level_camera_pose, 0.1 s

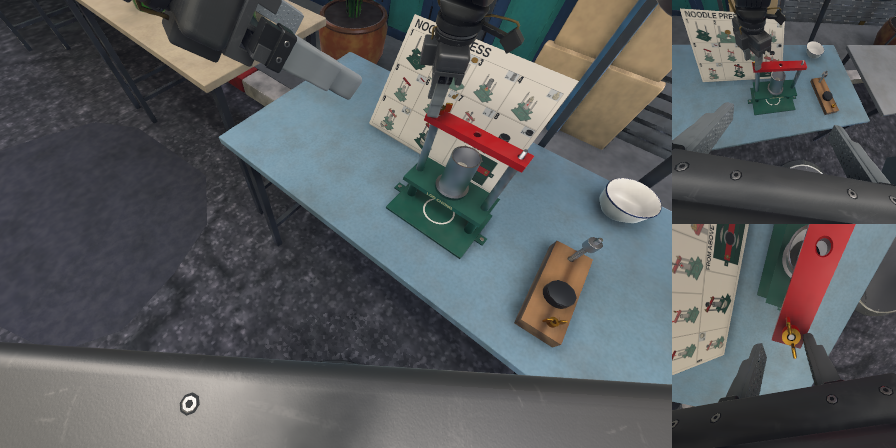R 189 387 511, 0 100 0, -18 0 -98, 44. L -20 158 285, 69 64 34, 45 -1 -89, 110. Base. Camera 670, 0 85 52, 100 0 0
R547597378500600500482500402044 L495539321569564534545499411110 B500500500

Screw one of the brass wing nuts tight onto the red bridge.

R545597382500600500495500400044
